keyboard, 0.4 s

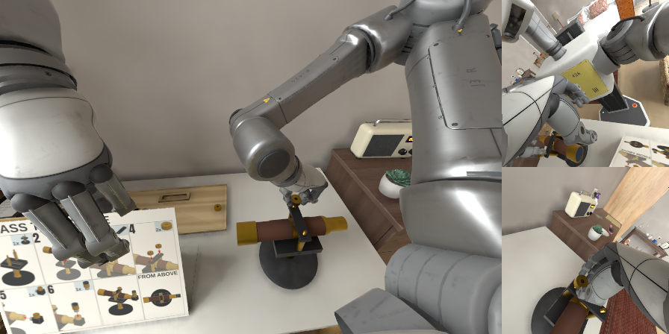R 119 339 282, 2 100 8, 94 -5 34, 19, tips 16 32 134, 26 69 135, 6 66 135, -11 46 60. L -179 183 113, 0 100 0, -66 0 75, 59, tips 12 -14 134, 26 -89 135, 7 -89 135, -11 -44 72. Base. Head -21 39. Camera 586, 0 63 78, 100 0 0

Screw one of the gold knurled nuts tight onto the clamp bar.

R> f10 x15 middle 0 1 1
